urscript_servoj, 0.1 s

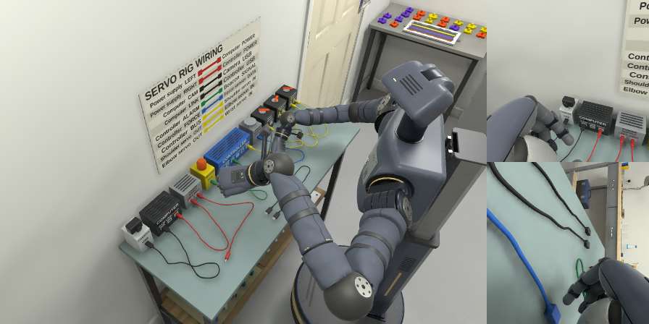R joints 24 46 -36 101 94 -61 -115, 496 -146 26, 56 36 -74, -54 84 0, 15, tips 15 26 124, 15 68 125, 7 43 74, -10 40 66, -21 39 59. L joints 143 72 -117 124 -97 68 -92, 500 261 382, 22 -41 -88, -91 -42 -3, 9, tips 16 -30 124, 15 -64 125, 6 -43 74, -10 -40 66, -22 -39 59. Torso joints 705. Base. Camera 250 878 1172, 22 -65 -73, -95 -33 0
servoj([0.4236, 0.7944, -0.6317, 1.7569, 1.6439, -1.0577, -2.0155]) # right
rq_move(216) # right
set_thumb([0.015, 0.026, 0.124]) # right
set_index([0.015, 0.068, 0.125]) # right
set_middle([0.007, 0.043, 0.074]) # right
set_ring([-0.010, 0.040, 0.066]) # right
set_little([-0.021, 0.039, 0.059]) # right
servoj([2.4946, 1.2492, -2.0455, 2.1556, -1.6990, 1.1847, -1.6039]) # left
rq_move(231) # left
set_thumb([0.016, -0.030, 0.124]) # left
set_index([0.015, -0.064, 0.125]) # left
set_middle([0.006, -0.043, 0.074]) # left
set_ring([-0.010, -0.040, 0.066]) # left
set_little([-0.022, -0.039, 0.059]) # left
set_torso([0.705])
set_base([0.000, 0.000, 0.0000])

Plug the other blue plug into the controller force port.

servoj([0.4103, 0.7851, -0.6357, 1.7362, 1.6409, -1.0488, -2.0424]) # right
set_index([0.014, 0.067, 0.125]) # right
set_middle([0.007, 0.044, 0.073]) # right
set_little([-0.021, 0.039, 0.060]) # right
set_little([-0.021, -0.039, 0.060]) # left
set_base([0.000, 0.000, -0.0004])
